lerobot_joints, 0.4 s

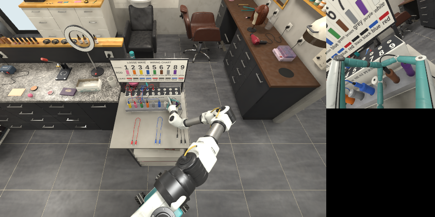R joints 39 79 -92 102 -27 -66 -70, 547 -609 1021, 76 -58 -31, -48 -16 -87, 0, tips 0 -1 166, 7 4 166, -6 2 166. Torso joints 533. Base. Head -42 57. Camera 24 -57 2044, 40 -35 -85, -66 -75 0
{"j1.pos": 38.8, "j2.pos": 79.2, "j3.pos": -92.0, "j4.pos": 102.1, "j5.pos": -27.4, "j6.pos": -65.6, "j7.pos": -69.8, "grip.pos": 0, "thumb_x.pos": 0.0, "thumb_y.pos": -0.8, "thumb_z.pos": 166.2, "index_x.pos": 7.4, "index_y.pos": 4.1, "index_z.pos": 166.0, "middle_x.pos": -6.2, "middle_y.pos": 2.2, "middle_z.pos": 166.1, "t1.pos": 533.3, "forward.pos": 0.0, "left.pos": 0.0, "turn_left.pos": 0.0, "pan.pos": -41.5, "tilt.pos": 57.5}

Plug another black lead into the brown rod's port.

{"j1.pos": 38.4, "j2.pos": 79.5, "j3.pos": -92.2, "j4.pos": 103.1, "j5.pos": -27.7, "j6.pos": -66.4, "j7.pos": -69.6, "grip.pos": 15, "thumb_x.pos": 0.0, "thumb_y.pos": -20.6, "thumb_z.pos": 167.5, "index_x.pos": 16.7, "index_y.pos": 10.0, "index_z.pos": 167.8, "middle_x.pos": -15.8, "middle_y.pos": 9.3, "middle_z.pos": 167.3, "t1.pos": 533.4, "forward.pos": 0.0, "left.pos": 0.0, "turn_left.pos": 0.0, "pan.pos": -41.4, "tilt.pos": 57.5}
